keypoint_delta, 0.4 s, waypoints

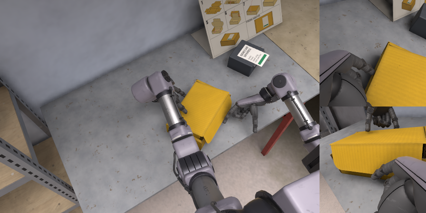R 233 984 473, -26 69 -68, -89 11 45, 71, tips 15 -12 123, 26 105 124, 5 43 75, -11 40 66, -27 38 59. L 18 945 556, 66 69 -30, 6 -44 -90, 55, tips 12 -2 126, 26 -102 125, 5 -44 74, -11 -40 66, -27 -38 59. Base. Camera 1028, -7 86 50, 100 8 0

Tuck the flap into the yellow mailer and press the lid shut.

R489466505495501502503500498t500500500i500496501m500500499r500500500l500500500 L485507498528452494518487489t503509499i500503501m500500499r500500500l500500499 B500500500
